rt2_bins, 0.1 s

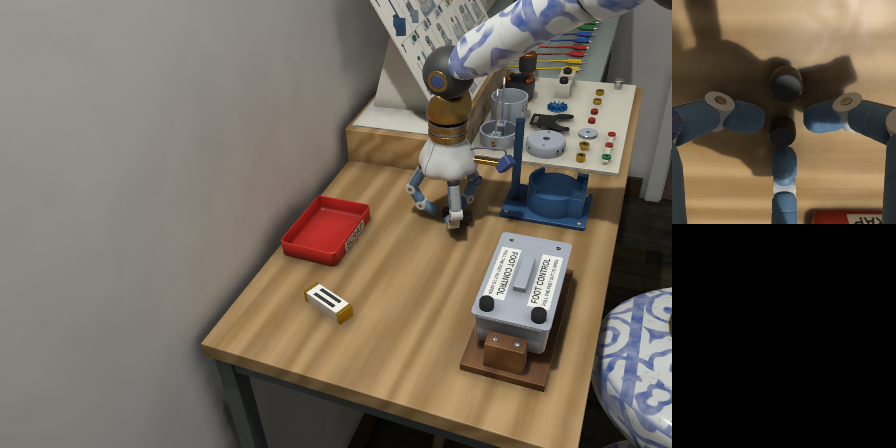R 485 -85 12, 1 0 -100, 51 86 0, 30, tips 0 -23 133, 20 12 133, -19 12 133. Base. Camera 235 748 638, 39 -71 -59, -90 -42 -10

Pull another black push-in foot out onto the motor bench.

0 128 128 132 128 128 128 202 128 128 128 128 128 128 128 128 128 128 128 128
